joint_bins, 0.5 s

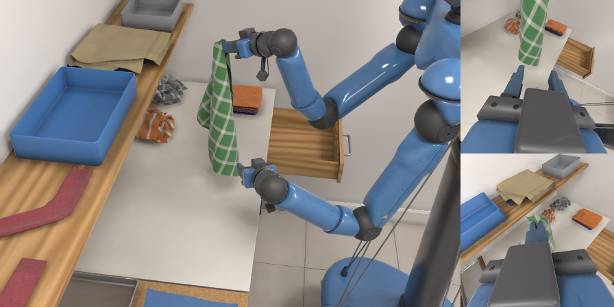R joints -35 56 99 -65 -105 24, 641 -63 1324, 72 -56 -40, -61 -79 0, 2. L joints 16 15 112 67 -100 -54, 545 135 1040, 34 -85 -41, -93 -37 0, 52. Torso joints 646. Base. Camera 459 1408 2083, 9 -78 -62, -99 -13 2

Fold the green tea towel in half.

127 131 127 126 129 125 0 122 120 125 128 142 121 141 128 128 128 128
